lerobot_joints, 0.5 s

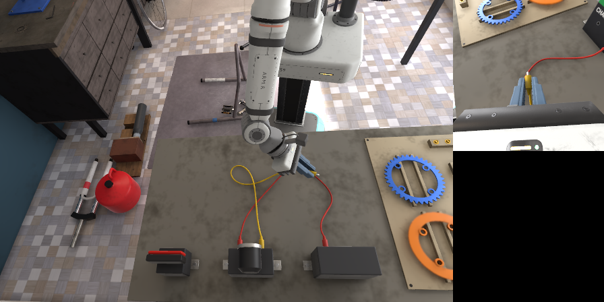R joints 6 43 114 -113 -50 -149, 559 109 936, 6 70 -72, 100 -8 0, 11. Torso joints 585. Camera 924 51 1635, -47 -24 -85, -27 96 -12
{"j1.pos": 6.4, "j2.pos": 43.0, "j3.pos": 113.5, "j4.pos": -113.1, "j5.pos": -49.9, "j6.pos": -149.3, "grip.pos": 10, "t1.pos": 584.8}

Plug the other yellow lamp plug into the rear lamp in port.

{"j1.pos": 15.8, "j2.pos": 42.9, "j3.pos": 107.2, "j4.pos": -110.9, "j5.pos": -48.3, "j6.pos": -137.2, "grip.pos": 0, "t1.pos": 584.9}
